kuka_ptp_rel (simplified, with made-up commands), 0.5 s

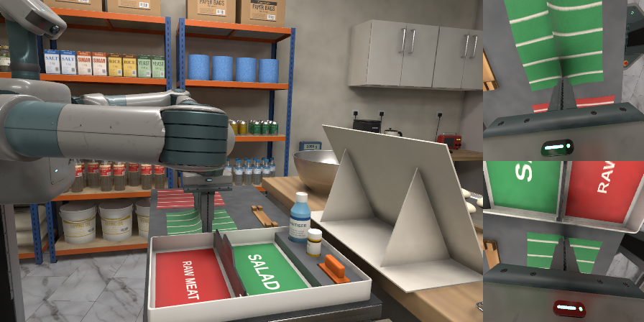R joints 91 30 -97 117 87 -81 -6, 512 -78 31, 0 5 -100, -100 -6 0, 2. L joints 100 37 -108 123 -91 72 -2, 499 142 31, 1 -5 -100, -100 -6 -1, 2. Torso joints 653. Base. Camera 443 -930 387, 18 97 -18, 98 -18 3

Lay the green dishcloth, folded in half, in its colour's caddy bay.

R: PTP_REL {A1 8.48, A2 0.03, A3 5.08, A4 -9.76, A5 8.68, A6 -6.07, A7 -9.79}
R: GRIP(0.0)
L: PTP_REL {A1 9.25, A2 -3.03, A3 3.93, A4 -10.88, A5 11.22, A6 5.40, A7 -9.08}
L: GRIP(0.0)
